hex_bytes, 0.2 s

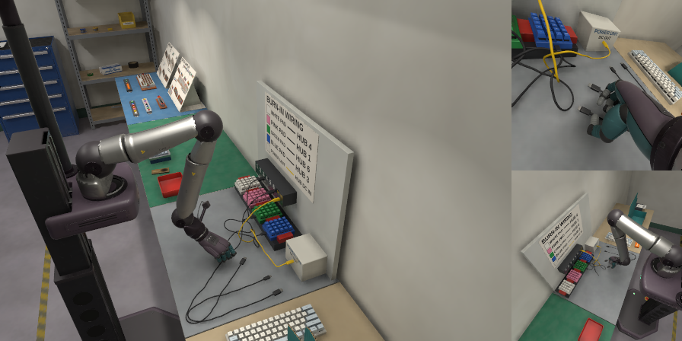R -139 1017 993, 10 97 22, 90 0 -43, 11, tips 18 28 107, 17 65 108, 6 43 74, -10 40 66, -21 39 59. Base. Camera 1838, -1 54 84, 100 2 0

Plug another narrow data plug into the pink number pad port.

7DF7FD868800800800EA180082C7ED80B7CF7EC800800800800800800800800800800800800
